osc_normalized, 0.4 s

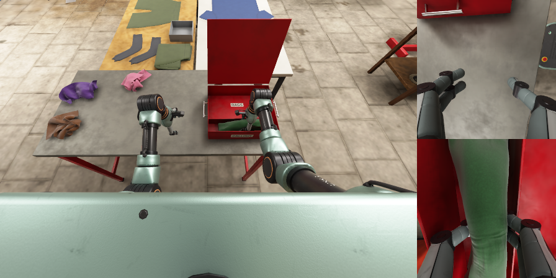R 570 -202 903, 0 7 -100, 100 3 0, 12, tips 0 -16 145, 12 14 146, -12 13 146. L 532 162 984, 25 -17 -95, -97 -2 -26, 70, tips 0 44 146, 12 -43 147, -12 -42 147. Base. Head 0 63. Camera 121 0 1637, 45 0 -89, 0 -100 0

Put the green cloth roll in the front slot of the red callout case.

[0.000, 0.000, 0.000, 0.000, 0.000, 0.000, -0.18, 0.000, 0.000, 0.000, 0.000, 0.061, -0.008, 0.000, 0.068, -0.007, 0.000, 0.000, 0.000, 0.000, 0.000, 0.000, -0.12, 0.000, 0.000, 0.000, 0.000, 0.000, 0.000, 0.000, 0.000, 0.000, 0.000, 0.000, 0.000, 0.000, 0.000]
